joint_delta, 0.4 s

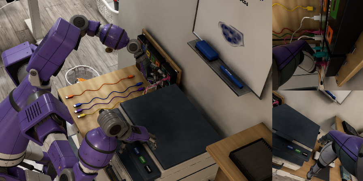R joints 63 87 30 99 -89 115 -172, 340 -481 459, 0 0 -100, 100 0 0, 96, tips 15 -12 123, 21 106 124, 4 106 125, -13 107 122. L joints 136 27 -121 71 143 -31 150, 711 20 242, 63 -77 -11, 19 2 98, 0, tips 12 -39 124, 15 -60 126, 7 -45 63, -10 -43 56. Torso joints 363. Base. Camera -61 -1308 1675, 30 64 -71, 92 -38 4

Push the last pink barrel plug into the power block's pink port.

R498502498499501496500500 L503503489517481545501500t507473488i506531485m500500500r500501500
